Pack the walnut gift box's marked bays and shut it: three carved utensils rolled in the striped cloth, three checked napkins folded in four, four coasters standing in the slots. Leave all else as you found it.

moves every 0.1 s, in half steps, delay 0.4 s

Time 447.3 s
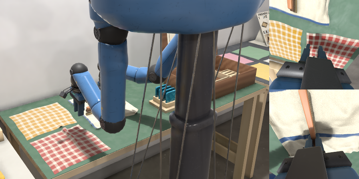C526 R464716655500600501443499582013e531652611 L435696597490598514556517419029e481666525

R500500500
hold
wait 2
R501500498500502500500
R501502498
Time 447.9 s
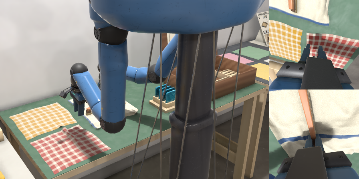C526 R464718656500600501443499582013e530651611 L435696597490598514556517419029e481666525

R500502500500502500500
hold
hold
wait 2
R501502498
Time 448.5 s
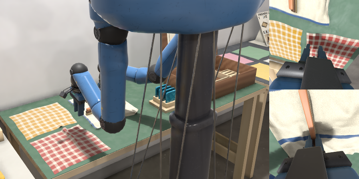C526 R464718655500600501444499583013e530651611 L435696597490598514556517419029e481666525

hold
R502500501
hold
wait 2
R500500500500502500517
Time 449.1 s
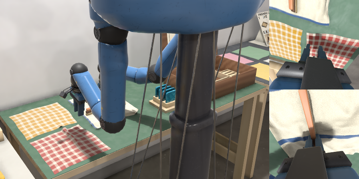C526 R464718655500600501444499583013e530651611 L435696597490598514556517419029e481666525

hold
hold
hold
hold
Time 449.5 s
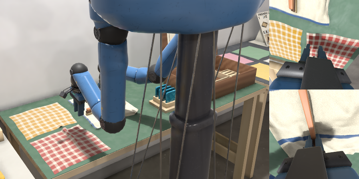C526 R464718656500600501444499583013e530651611 L435696597490598514556517419029e481666525

R501498498
hold
hold
R500498500
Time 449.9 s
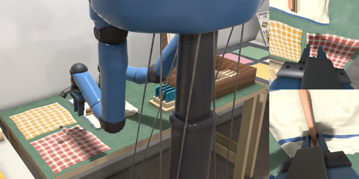C526 R464718656500600501445499583030e530651611 L435696597490598514556517419029e481666525

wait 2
R500496500
R500492500
R500490500 L503500503
R500486500 L510502507
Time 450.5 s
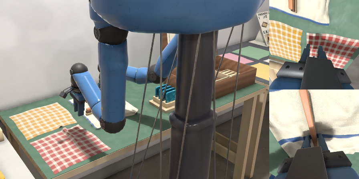C526 R464718655500600501445499583030e530651611 L435696597490598514556517419029e481666525

R500474500 L518504516499500497500
R503462499 L525506522
R510458495 L533506529498500499500
R518462491501498503500 L538508533496500499500
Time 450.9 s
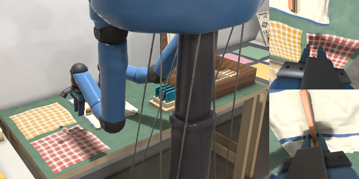C526 R464716656500600501445499583030e530651611 L436696598490598514556517419029e481666525

R530474484503498503500 L538508533
R544484478504498501500 L538508533499500497500
R550490474504498501500 L537508535499500497500
R550490474503498503500 L537508535499500497500
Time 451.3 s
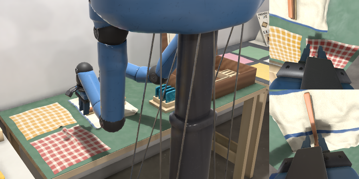C526 R465708655499600502444498583030e532652610 L442698603491599512557515419029e480666527

R548490475503498503500 L537508535499500497500
R548492475504498501500 L538508533497500497500
R543492476504500501500 L535508530
R536492480503500503500 L528506525
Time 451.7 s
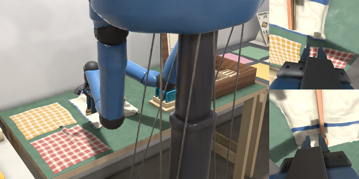C526 R474705650497600505443494582030e541658604 L450700610492599511557513419029e480665531

R525494487 L519504519
R517498493 L511502512
R508500496 L505500506499500497500
hold
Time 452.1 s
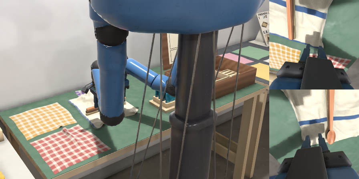C526 R484703644495600508443490581030e551662597 L458702617494599509557511419029e480664537

L500500500500500500500
hold
hold
R503502499 L501502496
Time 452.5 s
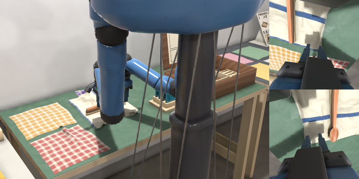C526 R487702643494599508443490581030e555664595 L461702620494600508557510419029e480664539

R508506496 L501506496498500499500
R513512493497498497500 L504514495497500497500
R515516492 L506520494495500496500
R518522489495500496500 L507524490495500496500
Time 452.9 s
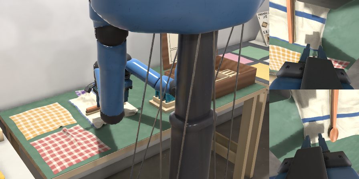C526 R487702643494600508443490581030e555664595 L461702620494599508557510419029e480664539

R523524486493500496500 L510526488495500496500
R525524487495500496500 L510528488493498496500
R523526486495500496500 L507528490495498496500
R518528489495500496500 L504528493497500497500
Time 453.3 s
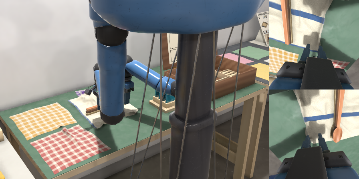C526 R490705641496600506442493581030e557664594 L461706618496600505557507418029e480664539

R515528492497500497500 L504530495
R508530494 L503528499
R504534495 L503530499
R501532496 L501526498
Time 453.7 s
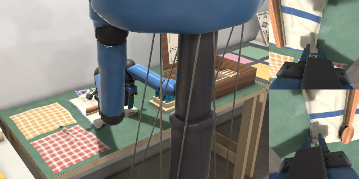C526 R495711638499600501442498581030e560665592 L463712616499600501558502419029e480664538

R503526499 L501522498
R502518501 L500516500
R500510500 L500510500
L500504500
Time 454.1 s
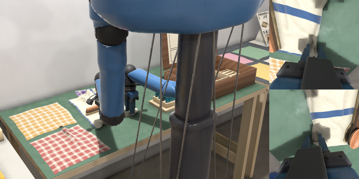C526 R497718637500600500442500581030e562665591 L464719615500600500558501418029e480664537

L500500500500500500497
R500502500500500500497
hold
hold
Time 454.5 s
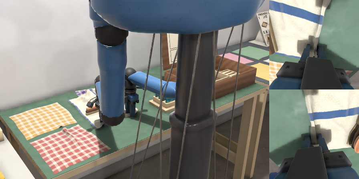C526 R497722637500600501442499581030e562665590 L464722615499600501558501418029e480664537

R500500500500500500496
hold
hold
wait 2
R500500500498500499497 L499500502500500500497
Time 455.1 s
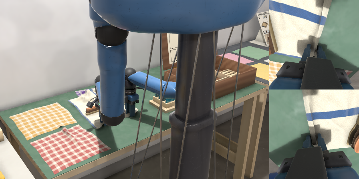C526 R497722637500600501442499581026e562665590 L464722615499600501558501418026e480664537

R497500501498500499504 L497500503500500500494
R497502503500500500505 L497500503
R496500505500500500504 L497500503500500500494
R497500503500500500505 L497500503
R497502503500500500504 L496500505500500500495
R496502505 L496500505
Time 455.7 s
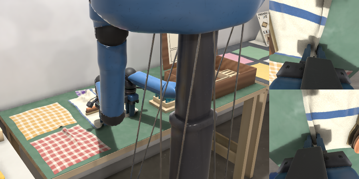C526 R497722637500600500442500581020e562665591 L464722616499600501558501418020e480664537

R496502507500500500497 L496500505500500500497
hold
R499502504500500500497 L499500502498500499497
L499500502
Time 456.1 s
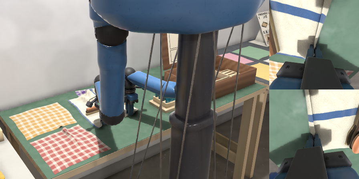C526 R496722638500600500442500581008e561665591 L463722616499600501558501418009e480664538

L499500502500500500500
R500502500500500500504 L500500500500500500504
hold
hold
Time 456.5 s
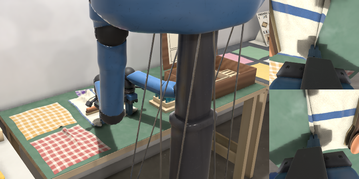C526 R495722639500600500442500581002e560665592 L462722617500600500558500418002e479664539

hold
hold
hold
R502500501
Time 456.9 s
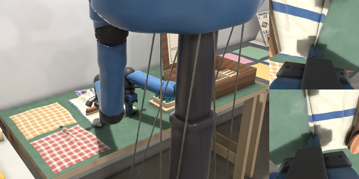C526 R495722639500600500442500581002e560665592 L462722617500600500558500418003e479664539

R503498499 L501498498
R504496495 L504496495
R507496492 L507496492502500501500
R507496490502500501500 L508496488
R510496486 L509496486
R512498483 L511498485
R512500483 L512500483
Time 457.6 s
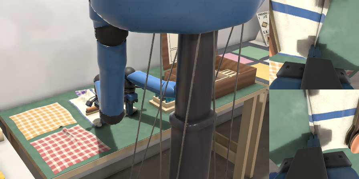C526 R496721638500600500442500581002e560665592 L463722617500600500558500418003e480664539

R514500481502500501500 L515500479
R517500478 L515498478501500503500
R518500474 L518500474
R518500474502500501500 L518500474502500501500
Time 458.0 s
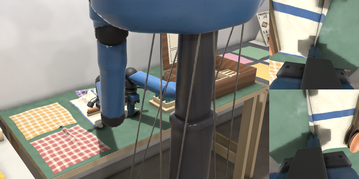C526 R498721635500600501442499581002e563665589 L465721613499600501558501418003e481665535

R518500476 L516500476
R518500476 L518500476
R518500476499500502500 L518500476502500501500
R518500476501500503500 L516500474
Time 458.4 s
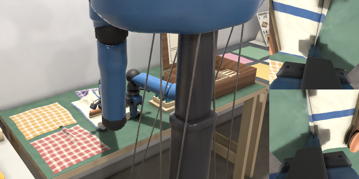C526 R501721630499600502442498581002e568666586 L469721608498600502558502418003e482665529

R518500474 L518498474
R518500474 L518498474501500503500
R518500474502500501500 L518500474
R518500474 L518500476
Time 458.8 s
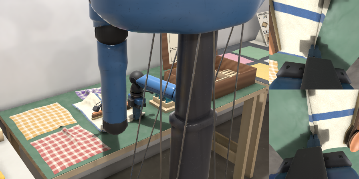C526 R505721625498600503442497581002e574666582 L472721603498600503558504418003e483666523

R518498476 L516500476
R518498476 L518500476502500501500
R518500476502500501500 L518502474
R518500476 L516500476
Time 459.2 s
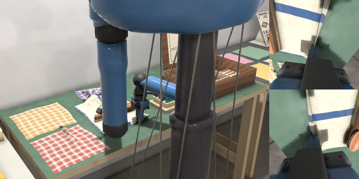C526 R509721619497600504442495581002e580665579 L476721597497600504558505418003e484666516

R515500478 L515500478
R514500481499500502500 L514500481502500501500
R511500485 L511500485
R509500486502500501500 L508498488
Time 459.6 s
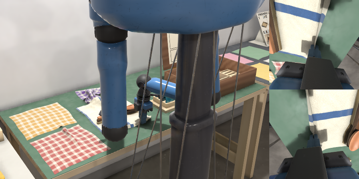C526 R513721614497600505442494581002e586664577 L480721592496600505558506418003e484665510

R507500490 L508500488
R507500492 L507500492
R504500495 L504500495
R503500497 L501500496
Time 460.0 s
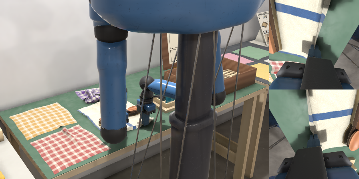C526 R516721610496600505442493581002e591663575 L483721588496600506558507419003e483664505

hold
hold
hold
R499496502 L500496500501500503500
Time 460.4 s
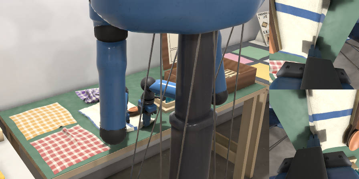C526 R517721608496600506442493581002e594663575 L484721586496600506558507419003e482664503

R497492503 L497492501
R496486505502500501500 L496486505
R494480506 L496480507502500501500
R493476508503500503500 L493474508503500503500
R493472510505500504500 L493470510503500503500
